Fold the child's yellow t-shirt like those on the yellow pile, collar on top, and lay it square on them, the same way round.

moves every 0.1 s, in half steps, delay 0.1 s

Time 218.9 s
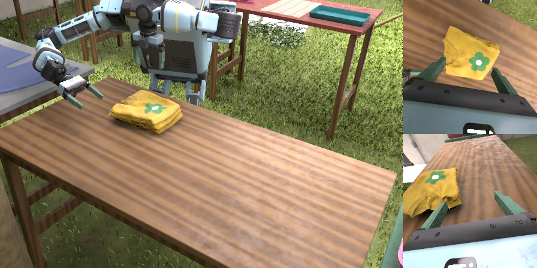C533 R397695607580540455454491412108e328667705 L452664637499600500590501457105e527616619

L507454501
L505458502
L505462502
L504468500
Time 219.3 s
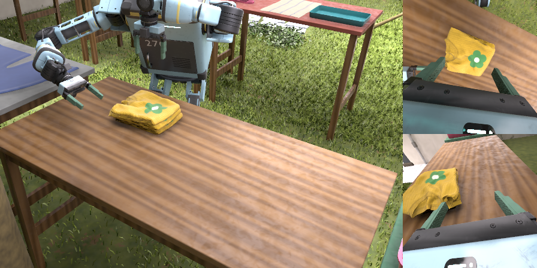C533 R397695607580540455454491412108e328667705 L453655637500600501590501457108e528612620

L502484499
L500496500
hold
hold
R499494503501500502500
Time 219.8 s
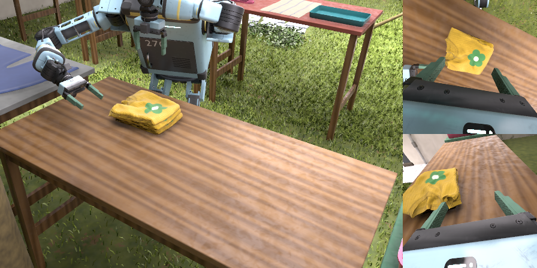C533 R397695607580540455454491412108e328667705 L454652637500600501590501457108e528611621

R496488506502498504500 L500500500
R494484507502498505500
R494482507502498505500
R495478509502498505500
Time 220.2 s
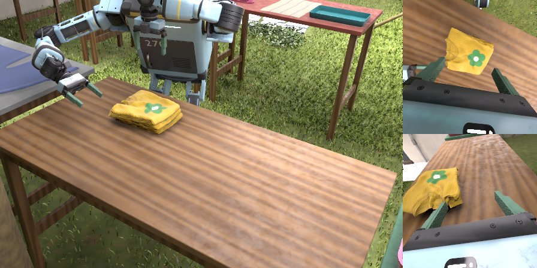C533 R396692608579543456455490411108e327664705 L454652637500600501590500457108e528611621

R494474511503498507500
R492470512503498507500
R493470514505498507500
R492470512506498508500
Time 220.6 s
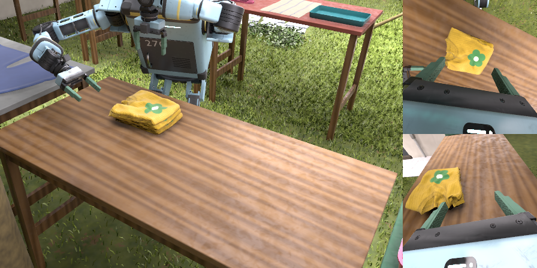C533 R395687611577548458457491410108e326660706 L454652637500600501590500457108e528611621

R490468513504498509500
R491466515504498509500
R491466515504498509500
R492466512504498509500
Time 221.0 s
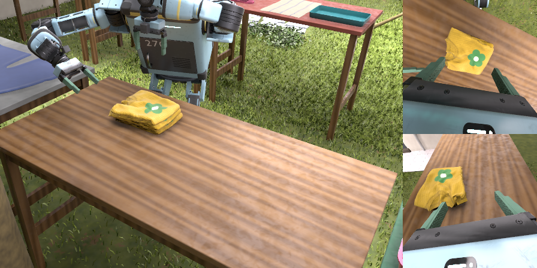C533 R393679614574555461459491409108e325655707 L454652637500600501590500457108e528611621

R493466514504496509500
R491468515506496508500
R490468513506498508500
R491470510503498507500
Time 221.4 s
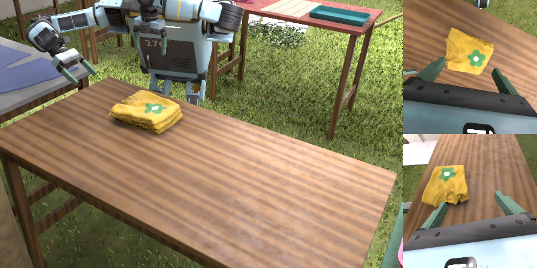C533 R391672617571561465461492408108e324652707 L454652637500600501590500457108e528611621

R494474511503498507500
R494478511502498505500
R495480509502498505500
R496482506502500505500
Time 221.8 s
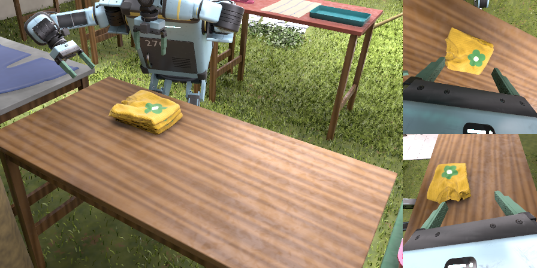C533 R389667619568565467463492407108e324649707 L454652637500600501590501457108e528611621

R496486506502500504500
R497492503
hold
hold
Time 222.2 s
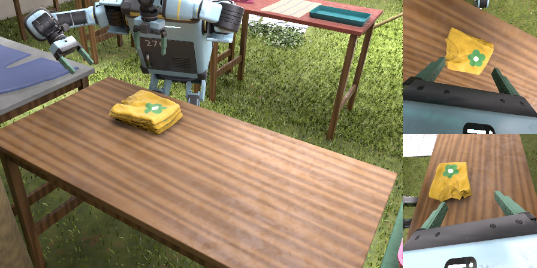C533 R389664620567567468463492407108e324648706 L454652637500600501590500457108e528611621

hold
hold
hold
hold
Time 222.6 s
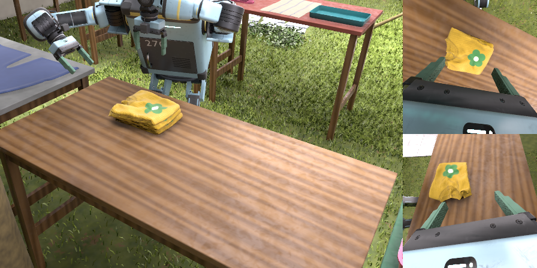C533 R389664620567567468463492407108e324649706 L454652637500600501590501457108e528611621

hold
hold
hold
hold
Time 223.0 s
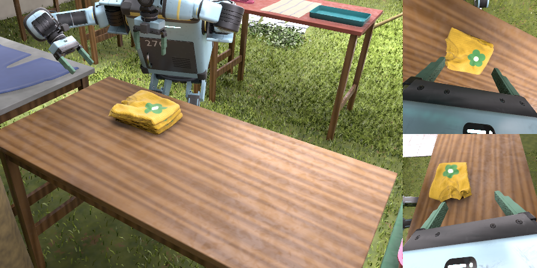C533 R389664620567567468463492407108e324649706 L454652637500600501590500457108e528611621

done
